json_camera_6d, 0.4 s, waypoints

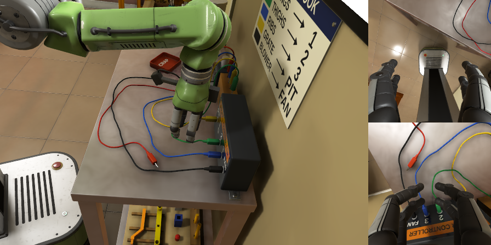R 5 17 652, -12 72 68, 26 -64 72, 21, tips 18 -18 146, 18 19 147, -18 19 146, -18 -18 147. L -327 -335 799, -11 73 68, 41 65 -64, 126, tips 18 74 147, 18 -74 147, -18 -74 147, -18 74 147. Base. Camera 539, 11 -73 -68
{"right": {"position": [0.005, 0.017, 0.652], "rotation": [-0.958, -0.264, 0.114, 0.262, -0.639, 0.723], "gripper": 0.021, "thumb": [0.018, -0.018, 0.146], "index": [0.018, 0.019, 0.147], "middle": [-0.018, 0.019, 0.146], "ring": [-0.018, -0.018, 0.147]}, "left": {"position": [-0.327, -0.335, 0.799], "rotation": [0.907, -0.205, 0.367, 0.406, 0.653, -0.639], "gripper": 0.126, "thumb": [0.018, 0.074, 0.147], "index": [0.018, -0.074, 0.147], "middle": [-0.018, -0.074, 0.147], "ring": [-0.018, 0.074, 0.147]}, "base": [0.000, 0.000, 0.000]}

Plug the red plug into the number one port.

{"right": {"position": [-0.055, 0.022, 0.644], "rotation": [-0.748, -0.512, 0.422, 0.654, -0.461, 0.600], "gripper": 0.021, "thumb": [0.018, -0.018, 0.146], "index": [0.018, 0.019, 0.147], "middle": [-0.018, 0.019, 0.146], "ring": [-0.018, -0.019, 0.147]}, "left": {"position": [-0.327, -0.335, 0.799], "rotation": [0.907, -0.205, 0.367, 0.406, 0.653, -0.639], "gripper": 0.126, "thumb": [0.018, 0.074, 0.147], "index": [0.018, -0.074, 0.147], "middle": [-0.018, -0.074, 0.147], "ring": [-0.018, 0.074, 0.147]}, "base": [0.000, 0.000, 0.000]}
